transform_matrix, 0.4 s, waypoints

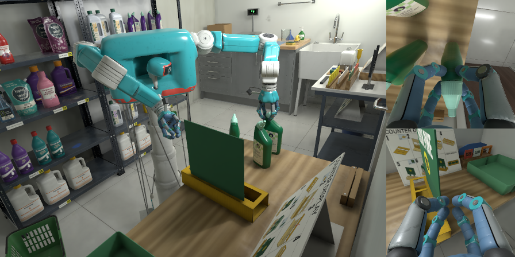R 416 4 217, 96 8 -27, -13 -72 -68, 11, tips 0 -12 123, 12 0 123, 0 12 123, -12 0 123. L 376 441 183, 0 0 -100, -100 7 0, 25, tips 0 19 122, 17 0 122, 0 -20 123, -23 0 123. Base. Camera 1275 -155 666, -86 24 -44, 30 95 -8
right matrix: 0.252 -0.132 0.959 0.416 -0.686 -0.723 0.081 0.004 0.683 -0.678 -0.273 0.217; gripper: 0.011; thumb: 0.000 -0.012 0.123; index: 0.012 0.000 0.123; middle: 0.000 0.012 0.123; ring: -0.012 0.000 0.123
left matrix: -0.068 -0.998 0.002 0.376 -0.998 0.068 -0.003 0.441 0.003 -0.003 -1.000 0.183; gripper: 0.025; thumb: 0.000 0.019 0.122; index: 0.017 0.000 0.122; middle: 0.000 -0.020 0.123; ring: -0.023 0.000 0.123
base: 0.000 0.000 0.000

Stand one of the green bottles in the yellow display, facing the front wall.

right ring: -0.011 0.000 0.123
left matrix: -0.068 -0.998 0.003 0.375 -0.998 0.068 -0.003 0.442 0.003 -0.004 -1.000 0.216; gripper: 0.010; thumb: 0.000 -0.007 0.106; index: -0.017 0.000 0.095; middle: 0.000 0.019 0.093; ring: 0.016 0.000 0.095
